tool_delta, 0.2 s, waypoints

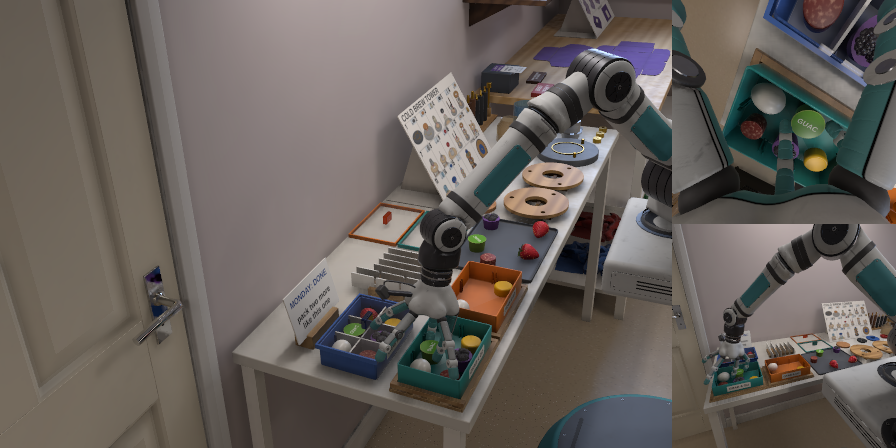R 120 931 1208, -16 97 -17, 78 23 59, 125, tips 0 -119 127, 112 -36 129, 40 55 147, -13 22 156, -112 -36 129. Base. Camera 988, -3 47 88, 100 6 0

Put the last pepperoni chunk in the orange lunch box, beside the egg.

R500500500500500500499t500500500i500500500m500499500r500500500l500500500
